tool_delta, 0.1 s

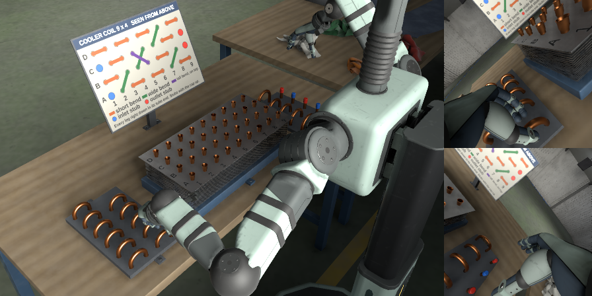R 275 722 1433, -1 100 0, -76 0 65, 81, tips 13 -10 103, 18 89 104, 3 90 105, -11 90 102. L -168 917 812, 13 98 13, 74 -1 -67, 20, tips 12 -3 105, 17 -35 98, 4 -35 94, -8 -27 57. Base. Camera 1838, 0 63 78, 100 0 0

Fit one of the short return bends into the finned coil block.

R500500500 L497502510500500500501t500500500i500500500m500500500r500500500 B500500500
